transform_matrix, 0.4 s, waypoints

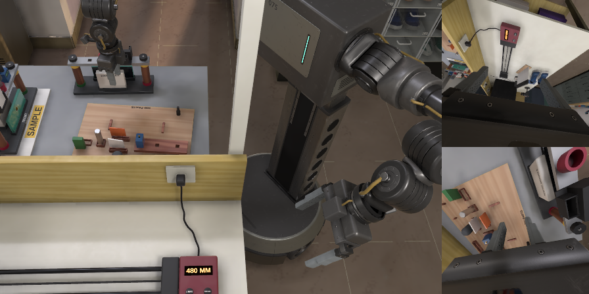R 480 -414 180, 0 -1 -100, -74 -68 1, 41. L 498 454 469, 47 -33 -82, 57 82 0, 110. Base. Camera 867 605 1226, -38 -44 -81, -79 61 4
right matrix: 0.677 -0.736 0.001 0.480 -0.736 -0.677 -0.009 -0.414 0.007 0.005 -1.000 0.180; gripper: 0.041
left matrix: -0.671 0.575 0.468 0.498 0.470 0.818 -0.331 0.454 -0.574 -0.002 -0.819 0.469; gripper: 0.110
base: 0.000 0.000 0.000

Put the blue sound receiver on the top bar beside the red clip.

right matrix: 0.115 -0.993 0.003 0.496 -0.993 -0.115 -0.001 -0.331 0.001 -0.003 -1.000 0.161
left matrix: -0.671 0.575 0.468 0.499 0.470 0.818 -0.331 0.454 -0.573 -0.003 -0.819 0.468
